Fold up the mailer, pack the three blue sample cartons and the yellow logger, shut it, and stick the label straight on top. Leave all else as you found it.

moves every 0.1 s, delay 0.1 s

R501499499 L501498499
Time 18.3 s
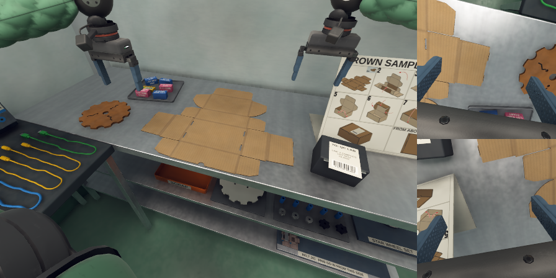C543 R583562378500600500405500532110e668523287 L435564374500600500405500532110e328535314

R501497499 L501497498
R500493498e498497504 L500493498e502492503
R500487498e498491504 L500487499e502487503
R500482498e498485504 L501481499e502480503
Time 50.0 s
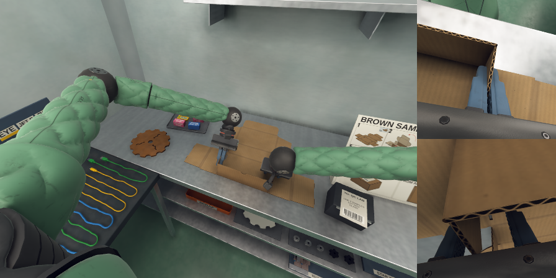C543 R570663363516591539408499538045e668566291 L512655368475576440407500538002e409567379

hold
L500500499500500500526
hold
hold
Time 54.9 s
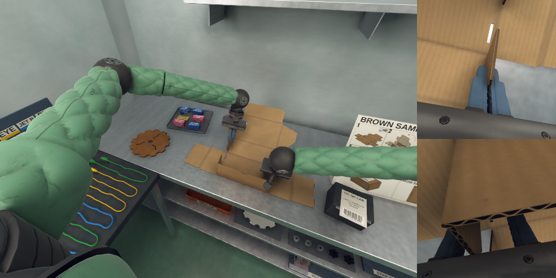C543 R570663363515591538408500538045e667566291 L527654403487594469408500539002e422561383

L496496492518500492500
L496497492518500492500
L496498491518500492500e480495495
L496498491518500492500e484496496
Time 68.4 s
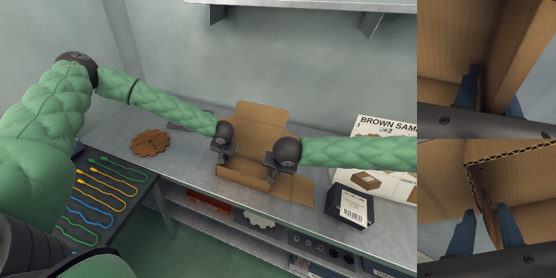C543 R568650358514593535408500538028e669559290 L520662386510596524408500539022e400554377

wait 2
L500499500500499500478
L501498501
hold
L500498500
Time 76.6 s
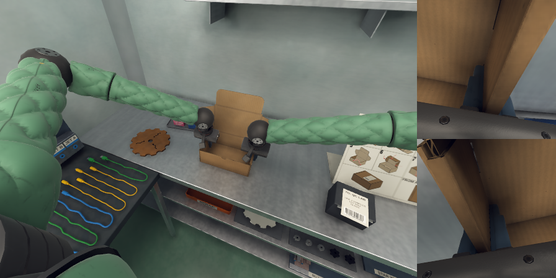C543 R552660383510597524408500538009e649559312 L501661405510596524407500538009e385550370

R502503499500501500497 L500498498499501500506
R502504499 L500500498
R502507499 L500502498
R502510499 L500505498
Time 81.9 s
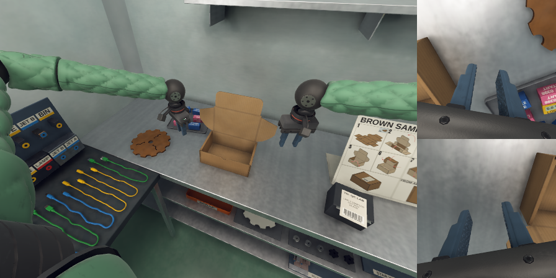C543 R578620366500600503400500499039e671538286 L469637405504600505443498582027e358541352

R509495496498496500500 L504501531499520502500e524498519
R504498498 L511502535500520502504e530497523
R501499498500500500500 L515502537500519501500e536499526
L516502538500519501505
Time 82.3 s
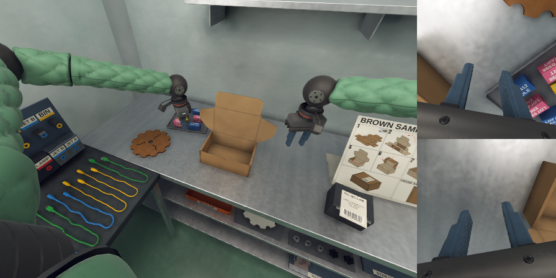C543 R581618365500600500400500494039e674537282 L470639418503600503468498595035e364540356

L516502538500519502500
L517502538500520502505
L517502537500519501500e539506523
L516501537500518501500e540505522
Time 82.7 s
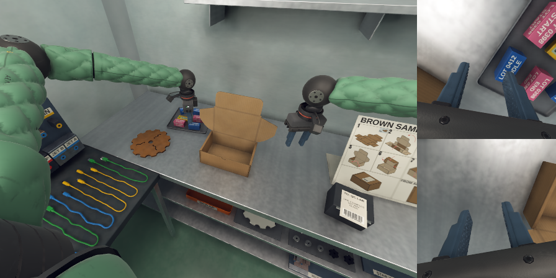C543 R581618365500600500400500494039e673537282 L477641434501600500495500600045e376541365

L512500528500514501500
L508500518500510501500
L503499507
hold
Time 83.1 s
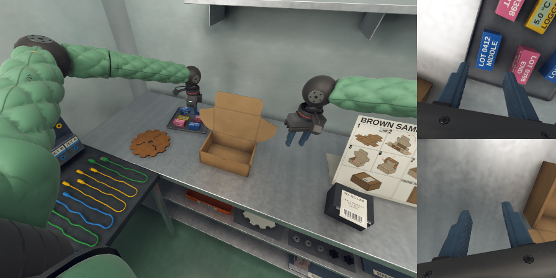C543 R581618365500600500400500494039e673537282 L481642445500600499513501599045e386543370

L500498499
hold
L501502499
L498518498
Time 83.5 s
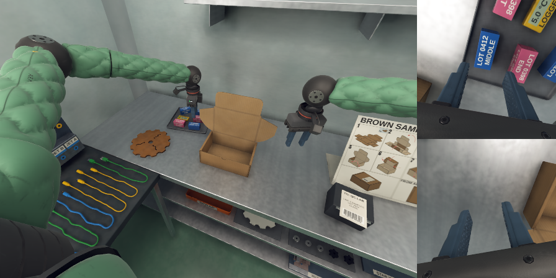C543 R581618365500600500400500494039e673537282 L481642446500600500513500599045e387543371

L496535497e512519507
L496542498
L499537499501500500497
L500527499
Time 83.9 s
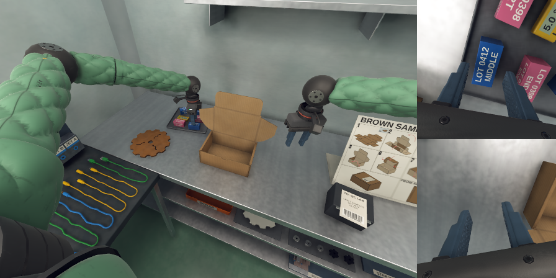C543 R581618365500600500400500494039e673537282 L480655445500600500513500599045e388548372

L500516498
L500505499501500500497
hold
L500498499500500500497
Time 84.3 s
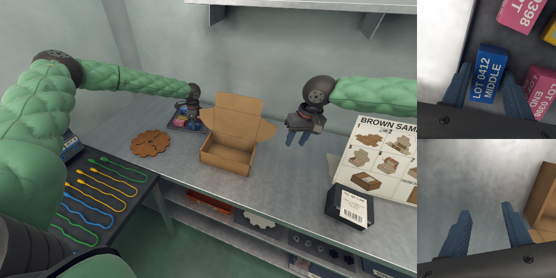C543 R581618365500600500400500494039e673537281 L480662445500600501513499599039e389552372

hold
L501498499500500500497
hold
L500498499500500501497
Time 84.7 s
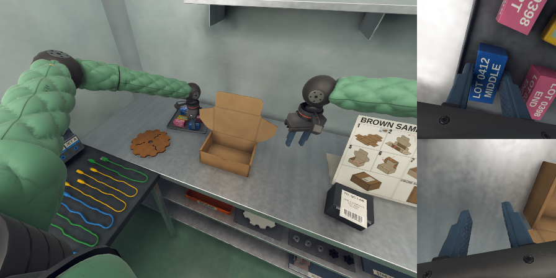C543 R581618365500600500400500494039e673537282 L480662445500600500513500599033e389552373

L500497499
L500495499500500500497
L500491498
L500482498e505495502
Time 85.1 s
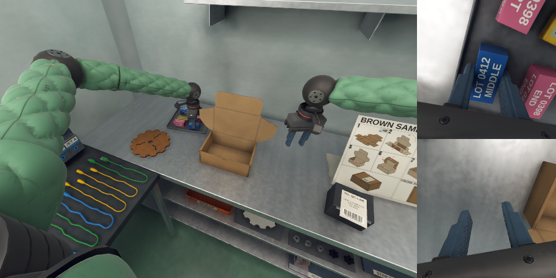C543 R581618365500600500400500494039e673537282 L480661445500600500513500599030e390552373

L501473499e504490501
L501464499e503489501
L501464498e502489500
L501468499
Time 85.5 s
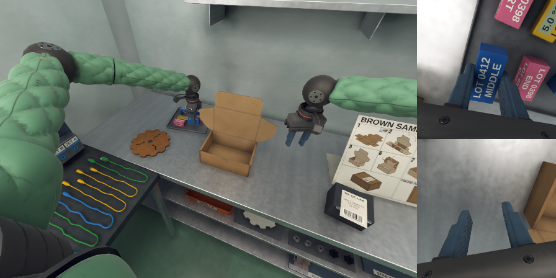C543 R581618365500600500400500494039e673537281 L480650445500600500513500599030e387548371

L500479498
L500488499
hold
hold
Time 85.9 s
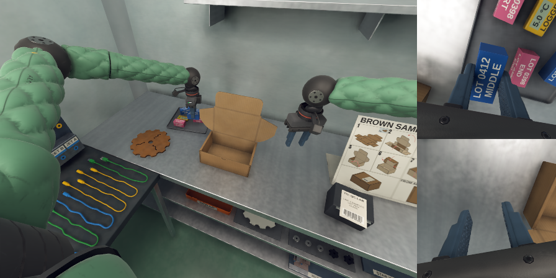C543 R581618365500600500400500494039e673537282 L480643445500600500513500599030e386543371

hold
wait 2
L501497498
hold
R501499499 L500497499
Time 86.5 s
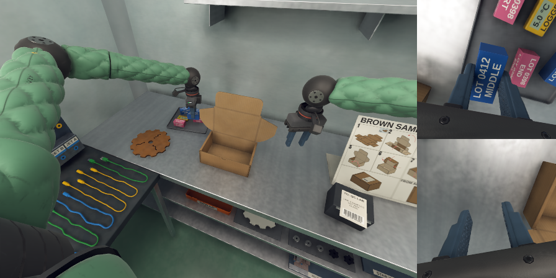C543 R581618365500600500400500494039e673537282 L480643445500600500513500599030e386543370

hold
hold
hold
L498497490500497500500
L494495480500494500500
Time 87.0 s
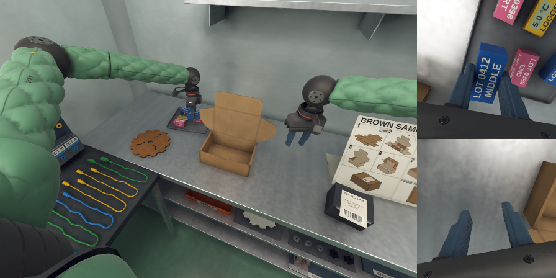C543 R581618365500600500400500494039e673537282 L480643445500600500513500599030e386543370

L487493467501489500500e483496491
L483491457501486500500e477494487
L480490450500484500500e470496482
L480491447499483500500e470499481
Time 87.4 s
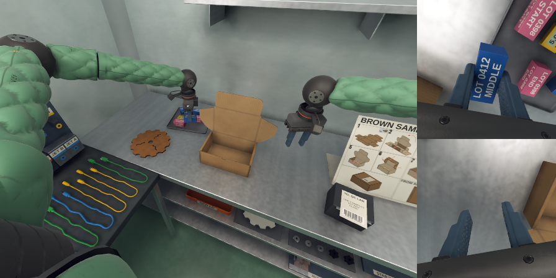C543 R581618365500600500400500494039e673537281 L475641433500600501500499600030e377541365

L485491449499482500500e476501484
L493492453499482500500e483499488
L505494459499483500500
L517496466500483500500
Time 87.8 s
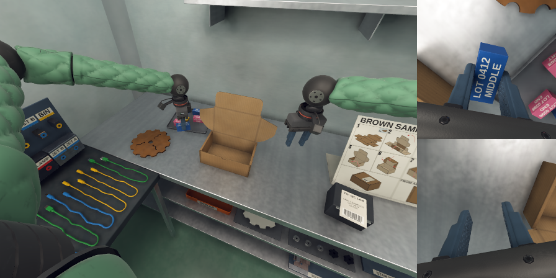C543 R581618365500600500400500494039e674537282 L469638413500600501475499597030e364540357

L532496473500483500500
L542498477499483500500e534496523
L549499480499483500500e542495527
L552499482500483500500e547497528
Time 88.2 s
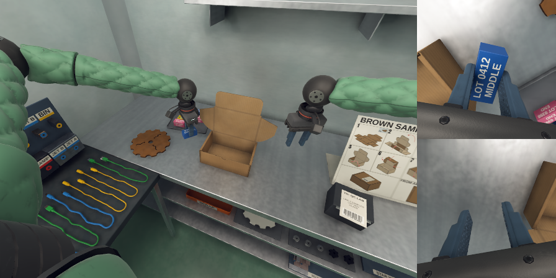C543 R582618365500600500400500494039e674537282 L481637402500600501452500588030e369538360

L553499482500483500500e548499527
L554499481500483500500e551499526
L553499482500483500500e552500524
L553498482500483499500e553503522
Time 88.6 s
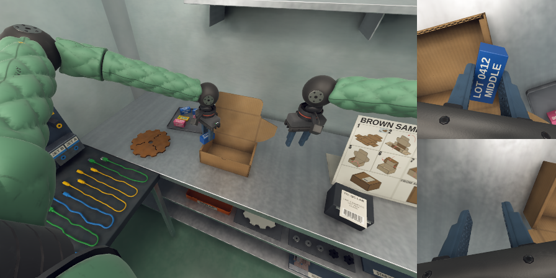C543 R581618365500600500400500494039e673537282 L502638395499600500432499573030e387536370

L553498482500482499500e554504520
L554499481500482499500e555503518
L552500482500483500500e555505516
L549499484500484500500e552504513
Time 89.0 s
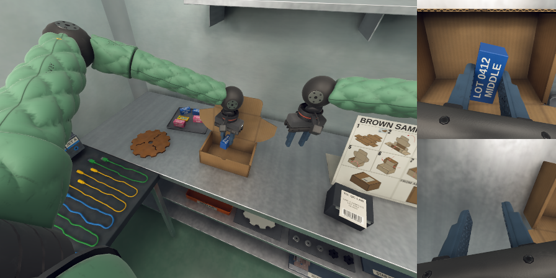C543 R581619365500600500400500494039e673537282 L524638388500600500416500554030e407536378

L538499487500488499500e542505509
L526499490500492499500
L511498495500496499500
L502498498
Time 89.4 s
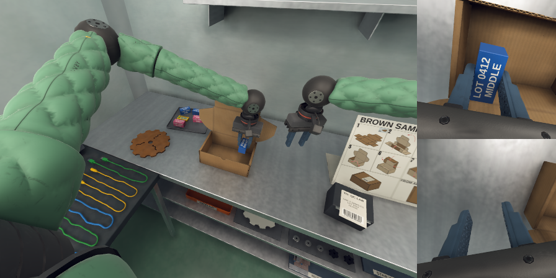C543 R581618365500600500400500494039e672537282 L540638383500600500408500538030e422536381

hold
L499499499500500500500
L499501499
L498511500
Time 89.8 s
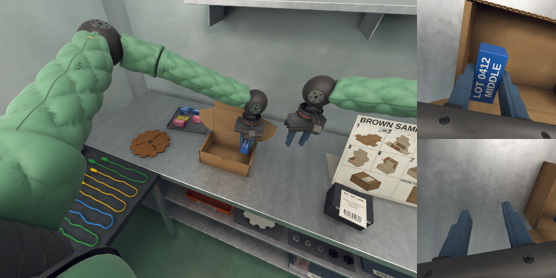C543 R581618365500600500400500494039e673537282 L541638382500600500407500537030e423536382

L497524500
L497536500e510524504
L498542500e513526504
L499539500
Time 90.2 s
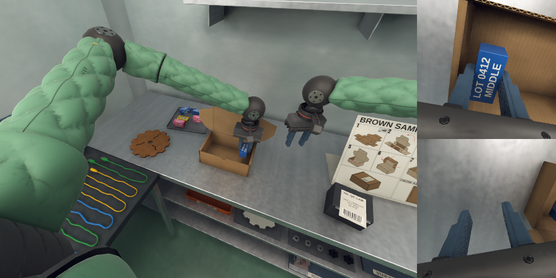C543 R581618365500600500400500494039e673537282 L540647383500600500407500537030e425541383

L499531499
L499518499
L499510499
L499503500
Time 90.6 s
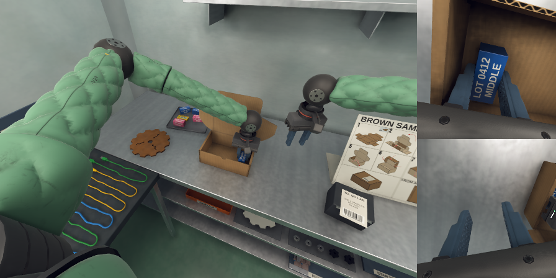C543 R581617365500600500400500494039e673536281 L540660382500600500407500537030e427548383

hold
hold
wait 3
L498499500
hold
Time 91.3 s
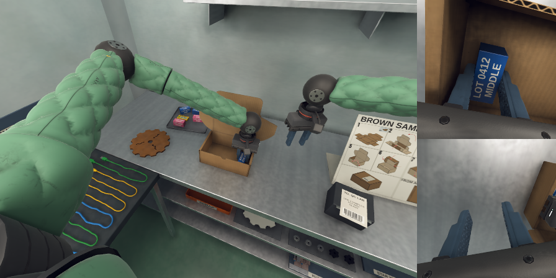C543 R581617365500600500400500494039e673536282 L540661383500600500407500537030e427549383

hold
hold
L499498499500500500507
hold
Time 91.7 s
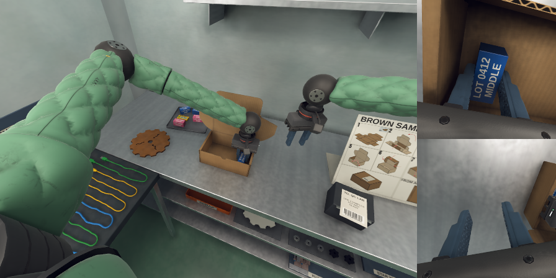C543 R581617365500600500400500494039e673536282 L540662383500600500407500537030e427549383

hold
hold
L499494499
L499485499
L499470500e499486499
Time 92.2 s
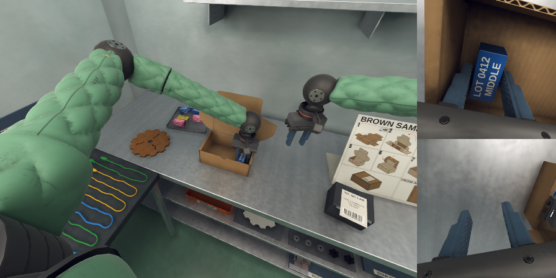C543 R581617365500600500400500494039e673536282 L540660383500600500407500537037e427548383

L499455499e497477498
L496449500e492477497
L489453502500501500500e486482496
L476466509500504500500e475487494
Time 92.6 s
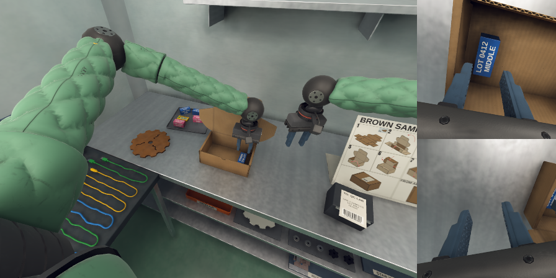C543 R581619365500600500400500494039e673537282 L539644383500600500407500537037e423540382

L460482515500506500500e465496492
L449495519500507500500e457504490
L444498521500508500500e452504487
L445499520500509500500e455505486
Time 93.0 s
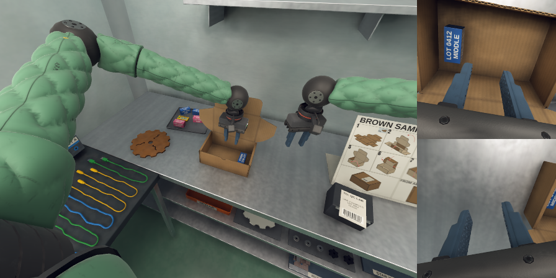C543 R581619365500600500400500494039e673537282 L523638390500600500411500545037e408536378

L446499520500508500500e457506485
L446498520500508500500e460506484
L446499519500508501500e461507483
L445499520500508501500e463507482
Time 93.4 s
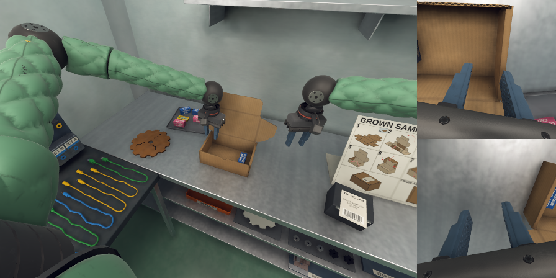C543 R581618365500600500400500494039e673537282 L501637398501600500417500555037e388536371

L446498520500508500500e465506481
L449498523500508500504e468507482
L454499527501509501500e476507486
L463500533501509501500e490506494
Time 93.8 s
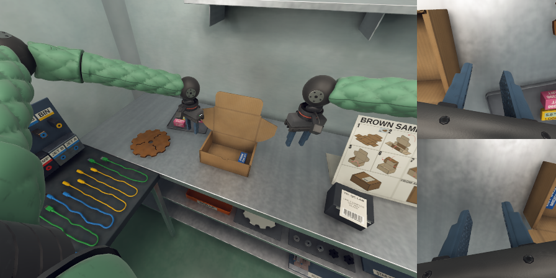C543 R581618365500600500400500494039e673537282 L479637407501600500424501565038e371538361

L473501539500508501500e500507501
L481500547500508500500e512505509
L489501551500508500500
L492501556501508500500
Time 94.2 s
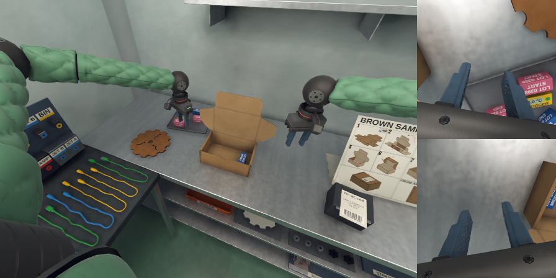C543 R581618365500600500400500494039e674537282 L468638425500600500432501574041e367540359

L494501556501508501500e529508519
L494500556501508501504e534506521
L494500556501508500500e536510522
L494501556501508500500e538514522
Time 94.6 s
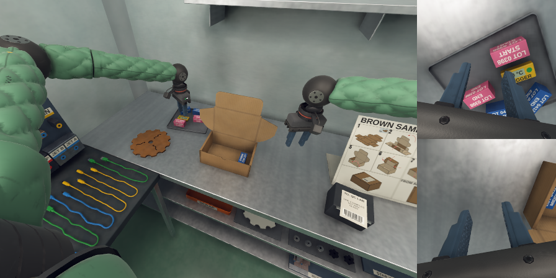C543 R581618365500600500400500494039e673537282 L465639448500600499441500581041e376542365

L494502556501508500500e542517523
L495501556501508500500e545517522
L494501556501508500500e550519523
L496500548501507500500
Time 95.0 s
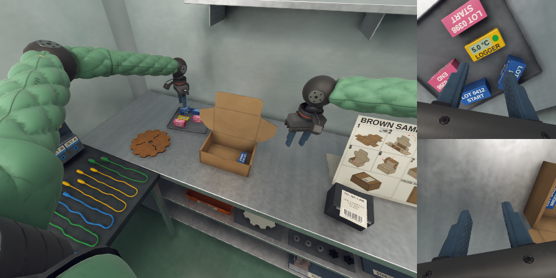C543 R581618365500600500400500494039e673537281 L462641472500600499451501587045e389546372

L498499534501505500500
L499498520501503501500
L500498507
L501497500
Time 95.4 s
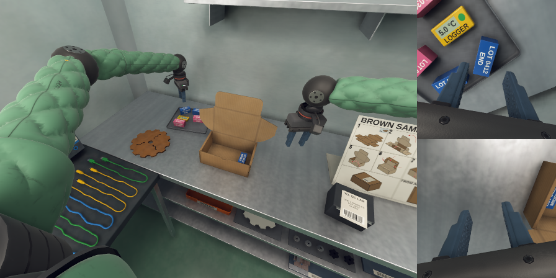C543 R581618364500600500400500494039e673537281 L460642485500600499457501590045e400551376

L500498498501500500500
hold
L503509499501501500500
L507527500501502500500
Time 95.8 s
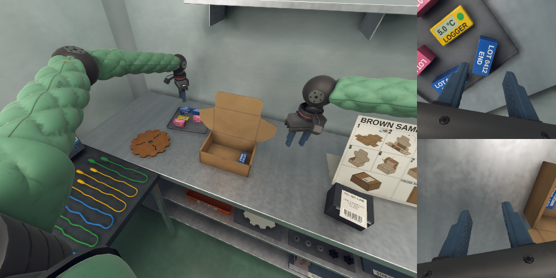C543 R581618365500600500400500494039e673537281 L460642485500600500457500590045e401551377

L508541500500502500500e528530508
L505541499e528527508
L501531499501500500497e522523506
L500519498501500500500e518521505
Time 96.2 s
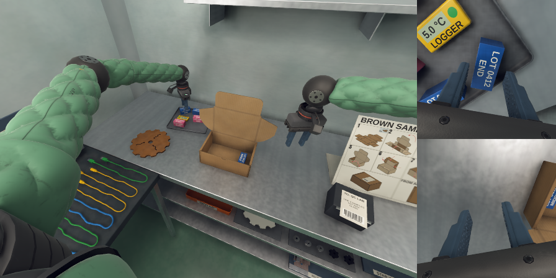C543 R581618365500600500400500494039e673537281 L462658485500600500459500591045e405558378

L499509498
L500502498500500500497
hold
L501498499500500500497
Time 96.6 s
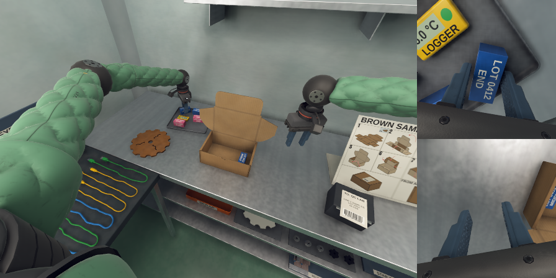C543 R581618364500600500400500494039e673536281 L462662486500600501459500591039e406561379

hold
L500498498500500500497
L500497498
L500497498500500500497
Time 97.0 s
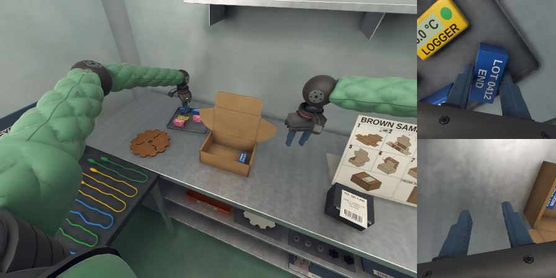C543 R581618365500600500400500494039e673536281 L462662485500600500459500591033e406561379

L501495499
L500493499500500501497
L500486498
L500477498
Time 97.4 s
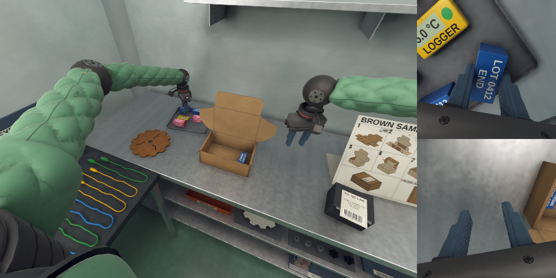C543 R581618365500600500400500494039e673536281 L462661485500600500459500591030e407561379

L500467499
L501463498e507489502
L501465498e506490502
Re497502505 L501472499e509494503
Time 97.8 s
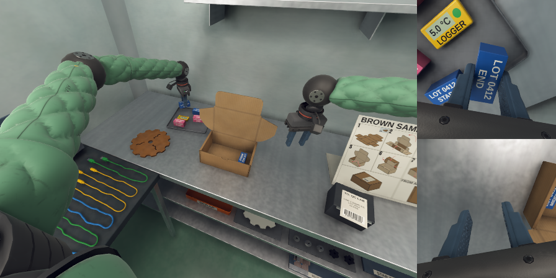C543 R581618364500600500400500494039e673536281 L462648485500600501459499591030e404555378

L500483499500500500500e511501503
Le512506503
hold
hold
